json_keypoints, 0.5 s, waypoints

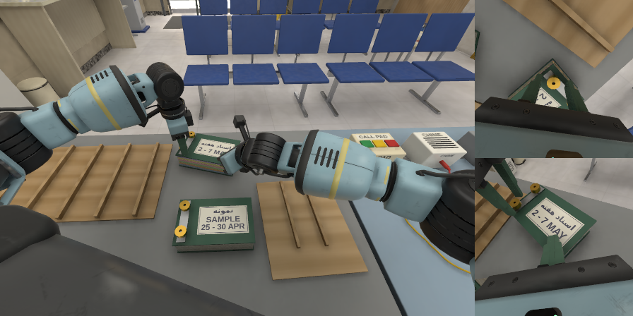R 560 182 68, 40 63 -66, 85 -52 2, 0. L 555 322 77, -1 1 -100, 76 65 0, 46. Base. Head 18 48. Camera 189 24 506, 64 20 -74, 31 -95 0
{"right": {"points": [512.1, 106.3, 148.0, 551.7, 187.4, 68.3, 568.8, 177.0, 68.7]}, "left": {"points": [555.5, 321.3, 196.7, 579.7, 343.7, 76.7, 529.8, 301.1, 76.7]}, "base": [0.0, 0.0, 0.000], "head": [0.311, 0.839]}

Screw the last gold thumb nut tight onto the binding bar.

{"right": {"points": [512.8, 106.0, 143.2, 551.9, 186.3, 62.5, 569.1, 175.7, 62.8]}, "left": {"points": [555.5, 320.8, 195.6, 566.2, 331.3, 75.6, 543.7, 312.1, 75.6]}, "base": [0.0, 0.1, 0.000]}
